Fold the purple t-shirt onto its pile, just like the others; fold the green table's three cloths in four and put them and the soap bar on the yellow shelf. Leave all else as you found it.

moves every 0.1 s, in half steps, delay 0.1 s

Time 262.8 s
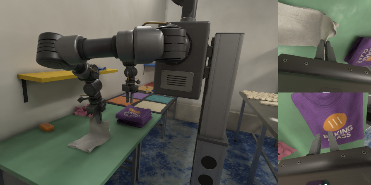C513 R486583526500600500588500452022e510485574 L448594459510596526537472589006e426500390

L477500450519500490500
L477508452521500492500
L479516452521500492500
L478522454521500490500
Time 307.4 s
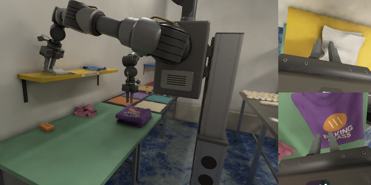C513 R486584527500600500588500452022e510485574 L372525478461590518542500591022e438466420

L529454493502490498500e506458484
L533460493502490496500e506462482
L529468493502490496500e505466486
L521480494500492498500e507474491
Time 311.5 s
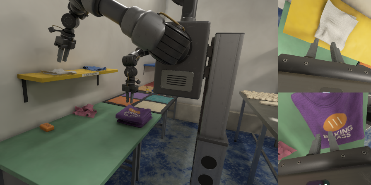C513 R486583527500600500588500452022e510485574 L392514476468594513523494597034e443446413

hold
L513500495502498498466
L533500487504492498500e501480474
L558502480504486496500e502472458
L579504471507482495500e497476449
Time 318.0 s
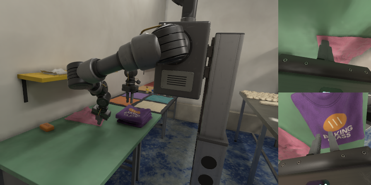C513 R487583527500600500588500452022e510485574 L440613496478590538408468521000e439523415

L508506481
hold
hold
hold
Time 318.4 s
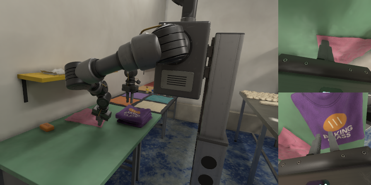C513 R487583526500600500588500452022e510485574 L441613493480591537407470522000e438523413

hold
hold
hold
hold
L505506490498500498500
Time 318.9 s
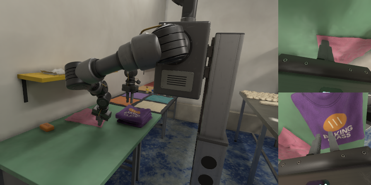C513 R487583526500600500588500452022e510485574 L441613493480591537407470522000e438523413

L512506481496498498500
L517506469494498495500
L521506466492498495500
L522506464492498495500
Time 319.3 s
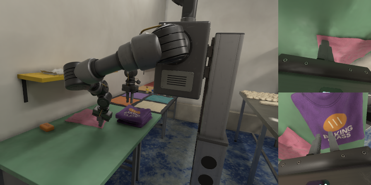C513 R487583527500600500588500452022e510485574 L443613489481592535406473521000e437523411

L522506464492496495500
L522506462493496493500
L522506464495498493500
L517506469494498495500
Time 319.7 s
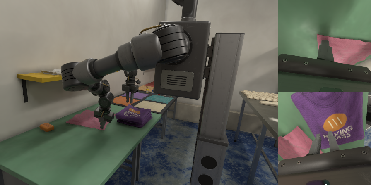C513 R487583527500600500588500452022e510485574 L448613482484594531405477520000e437524408

L512506477e498496498
L507506487496500498500
hold
hold
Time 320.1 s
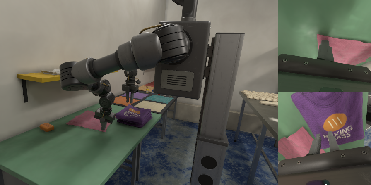C513 R487583527500600500588500452022e510485574 L450613479485595529404479520000e436523407

hold
R485500507500496500500 L500502496
R471502513500494500500 L500496498498498498500
R456504520502490500500 L500490500496496498500
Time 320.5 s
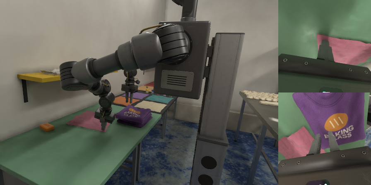C513 R485583527500600500588500453022e510485574 L450613478485595528404479520000e436523407

R452506521502488502500 L500486500496496498500
R466504515 L500490500
R487502507
hold
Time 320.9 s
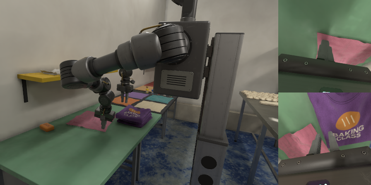C513 R477584531499600500591501458022e509485573 L450611478486596526404481518000e436522408

R500500500
hold
R487504505500496500520 L500496500498500500540
R466510515500490500500 L500490498496498498540
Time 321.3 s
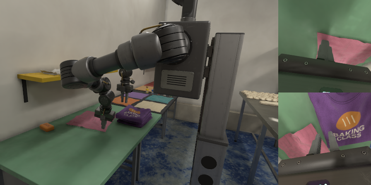C513 R477585531499600501591501459022e509486573 L450611478486596526404481519000e436522408

R452518521502486502500e485504489 L500488498494496495540
R448526521502484502500e478508480 L502488496490494495533
R450532519502484502500 L503490492487494493500
R454540518502484502500 L505490490485492492500
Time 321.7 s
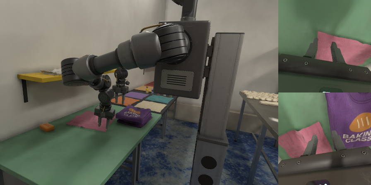C513 R467589535498600501595502468042e506487571 L450609478488597520403485517042e436519410

R462546514500486502500 L503492490485492492500
R473552509500488502500 L505496492485492492500
R483558506500490502500 L501504494485490492500
R490560503502492502500 L500510498486490495500e513494533
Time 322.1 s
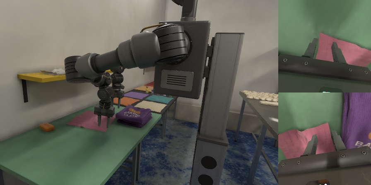C513 R460599538497600501597503478042e502493567 L451608476493599509401492512042e437517415

R494554501500496502500 L500514498488492497500e511490531
R496544500500496502500 L500512498490494497500e509490527
R498526500 L498508500e506494517
R500510500 L498504500498498500500
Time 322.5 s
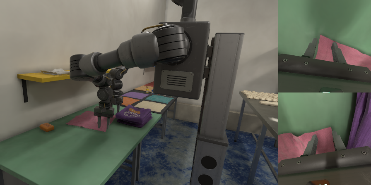C513 R458610538496600501598504481042e501501565 L451610476496600501400496507042e439516422

hold
hold
hold
R502508496500498500500 L500508504500502500500
R505518492 L497516508500504500500
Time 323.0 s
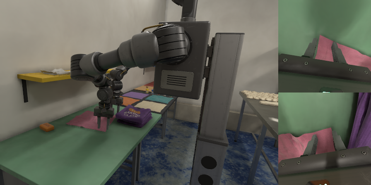C513 R458610538496600501598504481042e501502564 L450611475496600500400496506042e440516422

R505520494500498500500 L499518506
R500514498 L500514502
R500510500 L502512500
R500508500 L500510500
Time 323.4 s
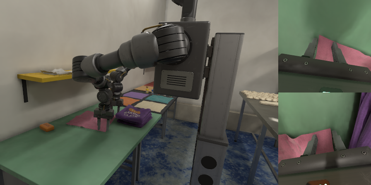C513 R459614537496600501598504483042e500505564 L450614477496600500400496508042e441517424

hold
R500502498
hold
hold
R500502500500500502492 L500506500500500502492
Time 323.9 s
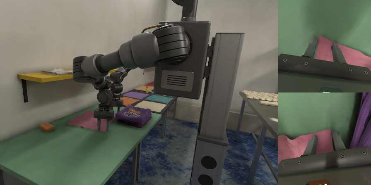C513 R459614537496600501598504483042e500505563 L450614477496600500400496508042e441518424

hold
hold
hold
hold
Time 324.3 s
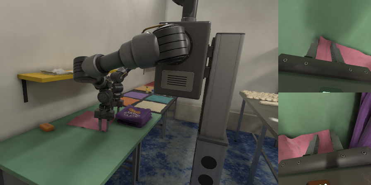C513 R459614537495600501598505483034e501506564 L451614477496600500400496509034e441518424

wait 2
R498502500500500502490 L494504499502500504490
R498502500502500504500 L494504499501500506500
hold
R498502500500500502500 L494506499
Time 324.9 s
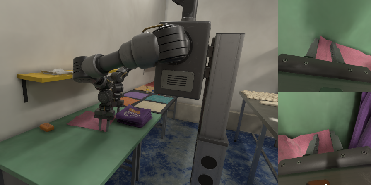C513 R459614537494600501598506483033e501505564 L451614477495600501401495509034e441518424

hold
hold
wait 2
R498502500502500504492 L494506499501498508490
R498502500501500508500 L494506499501498510500
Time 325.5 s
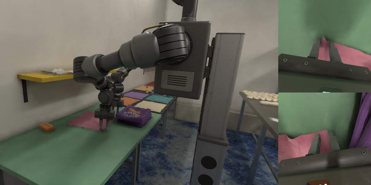C513 R459614537493600501598507483024e501506564 L451614477494600501401494509026e441518424

hold
L490506499499500506500
hold
hold
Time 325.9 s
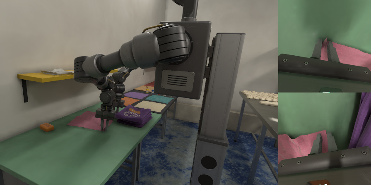C513 R459614537490599502598511483016e503506566 L451614477491600501401491508017e442518425

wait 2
R496496502 L492506499502500502492
R494490503 L492506499502500502492
R485490505499500492500e481484484 L490506499500500502492
R480492504498500484500e469488469 L494506499
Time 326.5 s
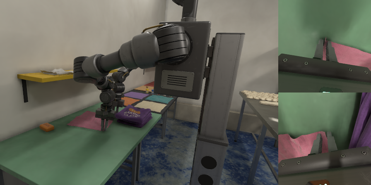C513 R459613537490599502598510483016e503505566 L451614477490600501401490508009e441518424

R484494500497500486500 L494506499500500502495
hold
hold
hold
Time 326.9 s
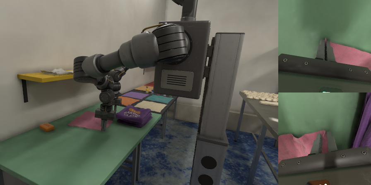C513 R456612537498600500598502483016e498503562 L450614477490599501401490509003e442518425

hold
hold
hold
R498502502500500500526
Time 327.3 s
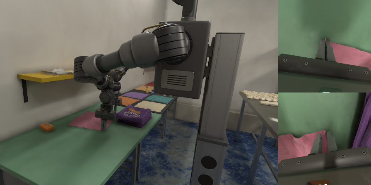C513 R456612537498600500598502483016e498503562 L450614477489599501401489509003e442518425

hold
hold
hold
hold
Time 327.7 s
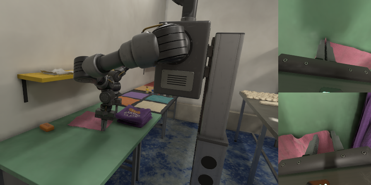C513 R456612538498600500598502483042e498503562 L450614477489599501401489509003e442518425

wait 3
R502500498
hold
R502506500
R500512500
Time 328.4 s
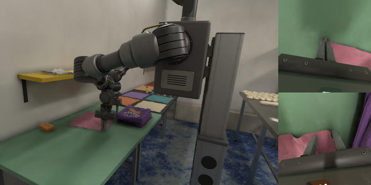C513 R457612537498600500598502483042e498503562 L450614477489599501401489509003e442518425

R500514500
R498512500
hold
hold
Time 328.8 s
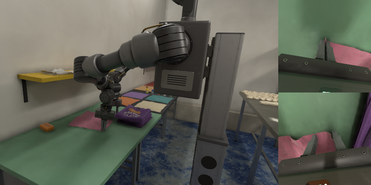C513 R457615537498600500598502483042e498505561 L450614477489599501401489509003e442518425

R500502500
hold
hold
R500502500500500500492
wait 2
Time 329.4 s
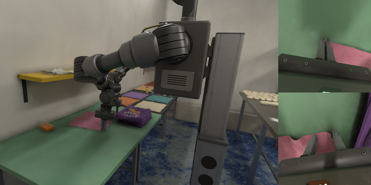C513 R457614537497600500598503483039e498505561 L450614477489599501401489509003e442518425

hold
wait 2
R500502500500500502490
hold
hold
